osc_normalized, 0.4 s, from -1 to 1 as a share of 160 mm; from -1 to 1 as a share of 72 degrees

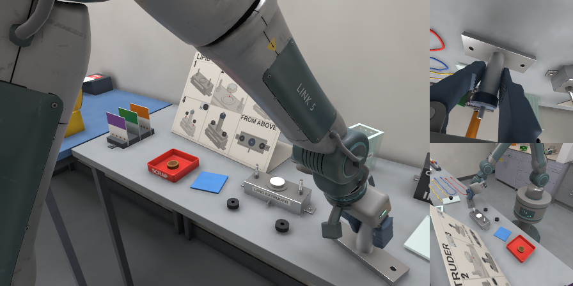R 472 -405 56, 39 -37 -85, 66 75 -2, 32. Camera -7 -267 473, 84 26 -47, 28 -96 -4

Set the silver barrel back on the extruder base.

[0.037, 0.059, 0.340, -0.001, 0.000, 0.013, 0.63]
